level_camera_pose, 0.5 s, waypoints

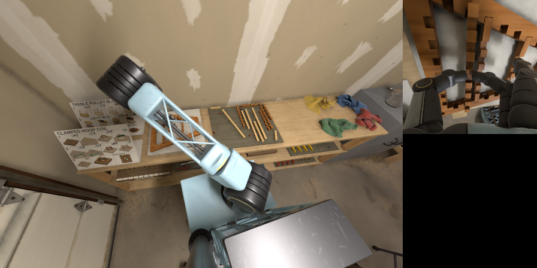R -295 851 626, 18 98 0, 97 -18 14, 8, tips 0 -18 158, 30 100 174, 0 14 161, -30 95 176. Base. Head -16 57. Camera 930, 0 84 54, 100 0 0
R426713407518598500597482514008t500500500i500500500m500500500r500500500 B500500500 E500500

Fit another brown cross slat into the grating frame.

R426714406519598500597481513000t500506497m500491496r500501500
